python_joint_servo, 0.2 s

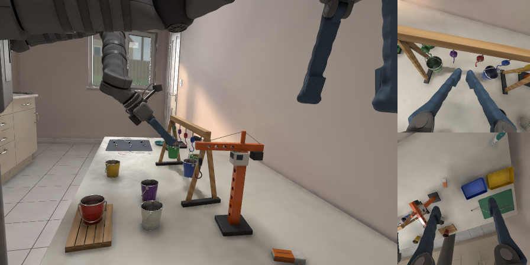R joints 99 10 75 73 36 133 78, 451 -652 1120, 0 0 -100, -52 -85 0, 124. L joints 114 -5 -129 111 -152 70 -74, 531 -101 938, 69 -17 -70, -23 -97 0, 13. Camera 151 -777 1114, 59 79 -18, 81 -58 8
right.servo_j([1.730, 0.178, 1.312, 1.267, 0.634, 2.317, 1.365])
right.gripper.move(0.124)
left.servo_j([1.985, -0.096, -2.250, 1.932, -2.650, 1.220, -1.293])
left.gripper.move(0.013)

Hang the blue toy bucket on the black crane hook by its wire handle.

left.servo_j([2.014, -0.135, -2.273, 1.915, -2.623, 1.137, -1.423])
